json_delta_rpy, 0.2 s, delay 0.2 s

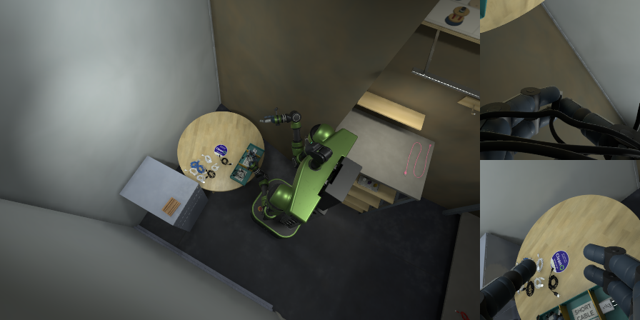R 492 -301 435, 79 21 -57, -16 -84 -52, 46, tips 0 -32 146, 12 31 146, -12 31 147. L 469 -108 198, 76 -64 3, 46 58 67, 0, tips 0 7 144, 12 -9 146, -12 -9 147. Base. Camera 110 561 1984, 20 -30 -93, -81 -59 1

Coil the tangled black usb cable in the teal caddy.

{"right": {"position": {"x": 0.5, "y": -0.3, "z": -0.4}}, "left": {"position": {"x": 0.4, "y": -0.2, "z": -0.3}}}
